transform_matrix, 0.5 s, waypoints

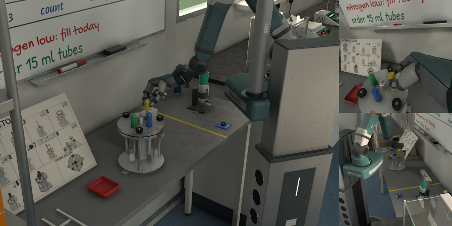R 149 499 242, -38 59 -71, 84 54 0, 8, tips 15 30 124, 16 60 126, 7 45 62. Base. Camera -1306 891 956, 85 -28 -45, -30 -95 2
matrix: -0.379 0.843 -0.381 0.149 0.600 0.538 0.592 0.499 0.704 -0.004 -0.710 0.242; gripper: 0.008; thumb: 0.015 0.030 0.124; index: 0.016 0.060 0.126; middle: 0.007 0.045 0.062
base: 0.000 0.000 0.000

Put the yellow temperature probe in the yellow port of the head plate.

matrix: -0.379 0.843 -0.381 0.149 0.600 0.538 0.592 0.498 0.704 -0.004 -0.710 0.215; gripper: 0.000; thumb: 0.018 0.043 0.121; index: 0.018 0.047 0.122
